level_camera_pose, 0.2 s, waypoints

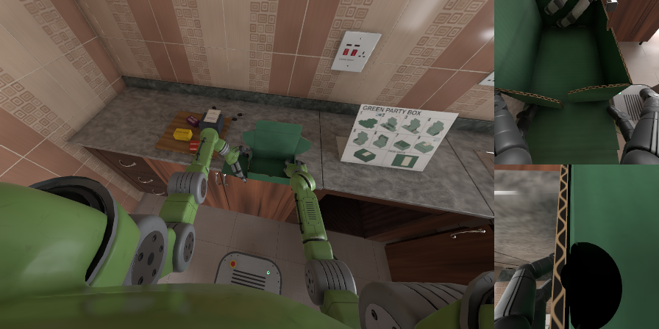R 242 719 484, 13 62 77, -99 0 16, 7, tips 19 -11 142, 18 12 143, -18 10 144, -18 -11 143. L 6 727 476, 70 70 -15, -23 2 -97, 126, tips 18 95 134, 18 -107 125, -18 -71 145, -18 57 145. Base. Head 12 56. Camera 1634, 0 83 56, 100 0 0
R561680371513562577401500516007t500500500i500500500m500500500r500500500 L501682369570570485477502403126t500500500i500500500m500500500r500500500 B500500500 E500500

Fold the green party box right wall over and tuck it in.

R560684371513560579401500517008t500500501i500498499m500491496r500506498 L502684368570570483477499403126i500501500m500504502r500500501 E499500
